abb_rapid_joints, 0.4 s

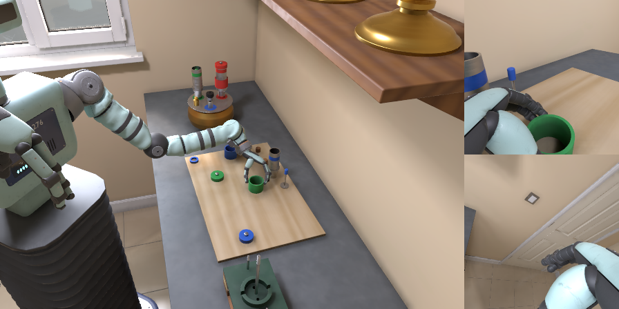R joints 124 67 -70 70 135 -121 73, 497 -262 632, 0 0 -100, 100 0 0, 81, tips 13 -10 103, 18 89 104, 3 90 105. L joints 29 20 51 62 71 -89 10, 523 459 47, 22 -65 -73, -94 -33 0, 52, tips 13 -7 104, 20 -71 105, 5 -72 105. Torso joints 353. Base. Camera 841 -446 920, -33 71 -62, 91 42 0
T_ROB_R: MoveAbsJ [123.9,67.1,-70.4,69.6,135.0,-121.1,72.8], vmax, fine, tool0;
T_ROB_R: g_MoveTo 80.6;
T_ROB_R: Set_thumb [12.6,-10.3,103.3];
T_ROB_R: Set_index [17.8,89.0,104.3];
T_ROB_R: Set_middle [3.4,89.6,105.3];
T_ROB_L: MoveAbsJ [28.6,19.6,50.6,61.9,70.7,-89.2,10.1], vmax, fine, tool0;
T_ROB_L: g_MoveTo 52.0;
T_ROB_L: Set_thumb [13.2,-6.8,104.3];
T_ROB_L: Set_index [19.9,-71.0,105.0];
T_ROB_L: Set_middle [5.2,-71.8,105.0];
Set_torso [353.1];
Set_base [0.0,0.0,0.0];

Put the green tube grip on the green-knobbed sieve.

T_ROB_L: MoveAbsJ [28.5,19.6,50.4,62.6,70.7,-89.7,10.9], vmax, fine, tool0;
T_ROB_L: g_MoveTo 34.9;
T_ROB_L: Set_thumb [13.1,-18.9,103.8];
T_ROB_L: Set_index [20.0,-65.0,105.1];
T_ROB_L: Set_middle [5.4,-66.6,104.7];
Set_base [0.0,-0.1,0.0];
